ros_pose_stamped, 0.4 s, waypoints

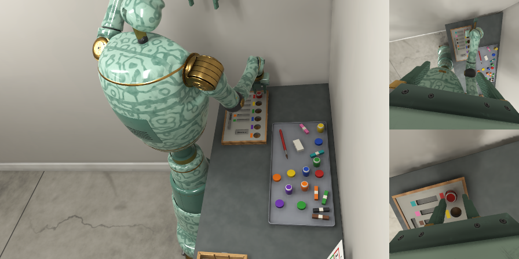R 491 -162 63, 17 7 -98, 38 -93 0, 40. L 345 -47 637, 0 0 -100, 0 -100 0, 110. Base. Camera -741 -918 1390, 48 51 -72, 53 -82 -23
right_pose: {position: {x: 0.4911, y: -0.1620, z: 0.0634}, orientation: {x: -0.977, y: -0.191, z: -0.090, w: 0.018}}
right_gripper: {position: 0.0395}
left_pose: {position: {x: 0.3455, y: -0.0471, z: 0.6371}, orientation: {x: 1.000, y: 0.000, z: -0.001, w: 0.001}}
left_gripper: {position: 0.1100}
base: {forward: 0.0000, left: 0.0000, turn_left: 0.000}

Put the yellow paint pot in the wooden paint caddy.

right_pose: {position: {x: 0.4625, y: -0.2652, z: 0.0776}, orientation: {x: -0.992, y: -0.057, z: -0.112, w: 0.007}}
right_gripper: {position: 0.0435}
left_pose: {position: {x: 0.3452, y: -0.0475, z: 0.6372}, orientation: {x: 1.000, y: 0.000, z: -0.001, w: 0.000}}
base: {forward: 0.0000, left: 0.0001, turn_left: 0.000}
